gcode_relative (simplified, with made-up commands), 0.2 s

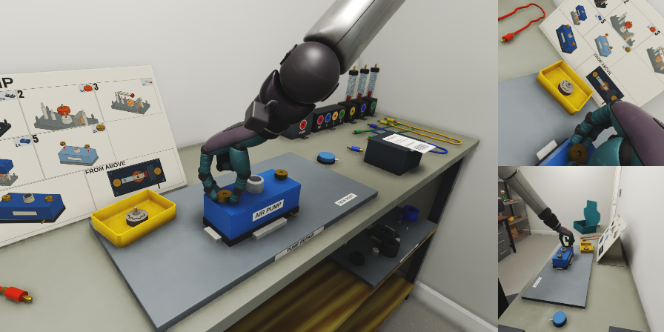R 482 288 97, -1 1 -100, 78 63 0, 19, tips 15 29 125, 24 62 125, 6 64 125, -10 41 61, -22 40 55. Camera 72 455 369, 80 -41 -45, -43 -90 5

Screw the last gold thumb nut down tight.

G91 G1 X0.6 Y0.2 Z0.0 A0.0 B0.0 C-22.3 S3.7
